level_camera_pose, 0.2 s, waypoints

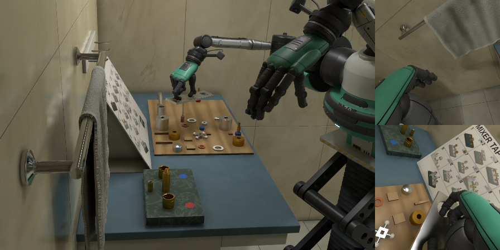R 15 525 1457, 0 100 0, -67 0 -75, 26, tips 17 18 109, 17 74 108, 6 45 63, -10 42 56, -22 42 51. L 182 267 734, 0 100 0, 89 0 45, 96, tips 15 12 123, 21 -106 124, 4 -106 125, -13 -107 122, -28 -104 102. Base. Camera 669, 2 39 92, 100 -5 0
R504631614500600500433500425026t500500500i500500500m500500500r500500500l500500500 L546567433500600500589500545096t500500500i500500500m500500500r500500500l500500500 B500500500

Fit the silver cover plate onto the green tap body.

R504631603500600500441500419011t501521491i502480491r500499501
